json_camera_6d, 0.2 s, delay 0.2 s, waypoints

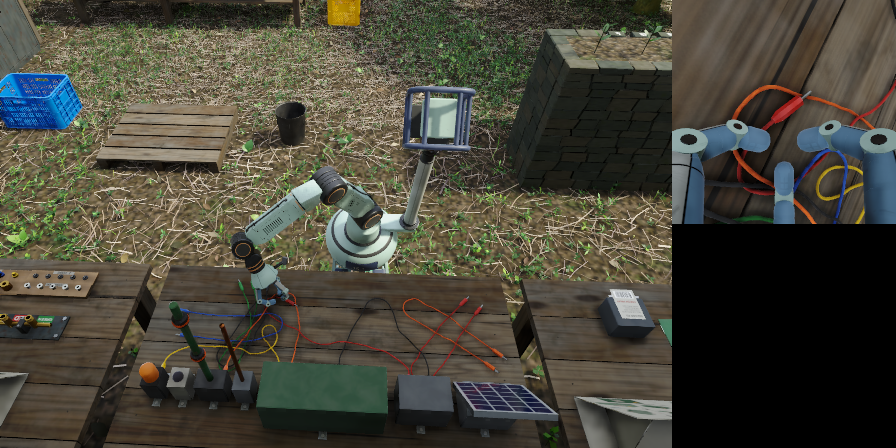R -198 266 1562, 44 78 45, -6 52 -85, 28, tips 0 -22 133, 19 11 133, -19 11 132. Base. Camera 1359, 0 -67 -74
{"arm": {"position": [-0.198, 0.266, 1.562], "rotation": [0.896, -0.349, -0.275, -0.058, 0.522, -0.851], "gripper": 0.028, "thumb": [0.000, -0.022, 0.133], "index": [0.019, 0.011, 0.133], "middle": [-0.019, 0.011, 0.132]}, "base": [0.000, 0.000, 0.000]}

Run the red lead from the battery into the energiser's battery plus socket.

{"arm": {"position": [-0.168, 0.269, 1.567], "rotation": [0.896, -0.348, -0.276, -0.059, 0.522, -0.851], "gripper": 0.021, "thumb": [0.000, -0.018, 0.131], "index": [0.014, 0.008, 0.130], "middle": [-0.015, 0.009, 0.130]}, "base": [0.000, -0.001, 0.000]}
